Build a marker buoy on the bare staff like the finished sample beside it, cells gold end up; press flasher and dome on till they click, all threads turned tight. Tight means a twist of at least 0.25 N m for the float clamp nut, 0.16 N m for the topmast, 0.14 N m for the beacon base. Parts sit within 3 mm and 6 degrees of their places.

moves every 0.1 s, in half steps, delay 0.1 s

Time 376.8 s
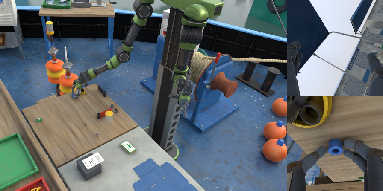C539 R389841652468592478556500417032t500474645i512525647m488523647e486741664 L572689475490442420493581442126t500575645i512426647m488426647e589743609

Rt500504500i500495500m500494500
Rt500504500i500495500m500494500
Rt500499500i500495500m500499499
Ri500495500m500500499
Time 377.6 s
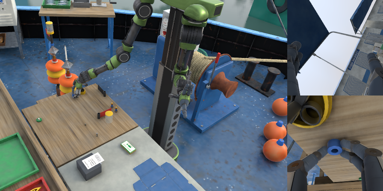C539 R389841652468592478556500417020t500480645i512519646m488516646e486741664 L572689475490442420493581442126t500575645i512426647m488426647e589743608

Rt500525488i500480492m500478491
Rt500523489
Rt500520491i500482493m500479491
Rt500523490i500480492m500477490
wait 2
R502486500
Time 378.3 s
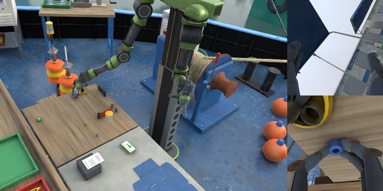C539 R389841652468592478556500417018t500482644i512518646m488516647e486741664 L572689475490442420493581442126t500575645i512426647m488426647e589743609

R502468500
R500446502500502500500t500520491i500482493m500479491
R500426504t500515494i500486495m500483493
R497400512500506500500
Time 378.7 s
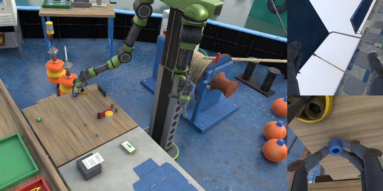C539 R389835652468592478556500417019t500481644i512518646m488516647e491742665 L572689475490442420493581442126t500575645i512426647m488426647e589743609

R494376522500510500500
R489358535500514500500
R484348549500516500500t500518493i500484494m500481492
R480348563500518500500t500521491i500482493m500479491
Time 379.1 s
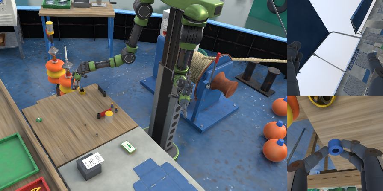C539 R387816656466592480551500414019t500481644i512518646m488516647e497744667 L572689475490442420493581442126t500575645i512426647m488426647e589743609

R476350572500518500500t500523490i500480492m500477490
R473354582500520500500
R470356588500522500500
R468360594500524500500
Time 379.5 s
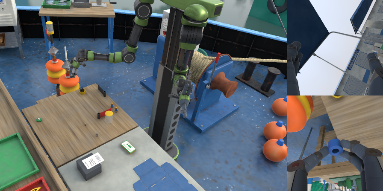C539 R383796666465592483543500410018t500481644i512518646m488515646e497744668 L572689475490442420493581442126t500575645i512426647m488426647e589743608

R466362595500524500500
R467364598500524500500t500521492i500482493m500479491
R467364598500524500500t500518493i500484494m500481492
R469364600500524500500t500515495i500486495m500483493
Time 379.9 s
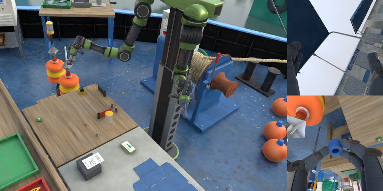C539 R376772683463592488530500404019t500481644i512518646m488515646e486741671 L572689475490441420493581442126t500575645i512426647m488426647e589743608

R469368600500526500500t500516494
R469380598500526500500
R471396596500526500500
R470422590500526500500
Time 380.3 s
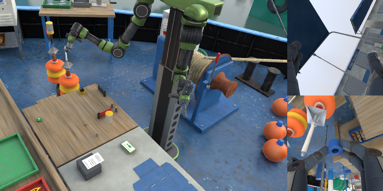C539 R372756696461592493518500402019t500480644i512518646m488515646e477738674 L572689475490441420493581442126t500575645i512426647m488426647e589743608

R471448584500526500500
R472478572500526500500
R475500560502524500500
R482508541
